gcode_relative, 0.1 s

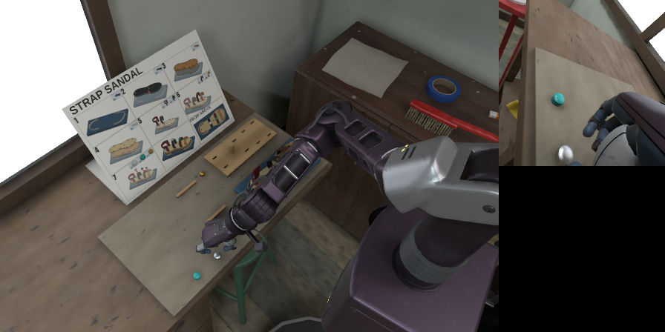R 399 -25 35, 0 0 -100, 74 67 0, 17, tips 14 19 90, 14 61 91, 5 36 62, -8 34 56, -18 33 50. Base. Camera 137 290 960, 30 -50 -81, -84 -54 3

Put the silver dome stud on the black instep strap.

G91 G1 X0.0 Y0.2 Z-1.8
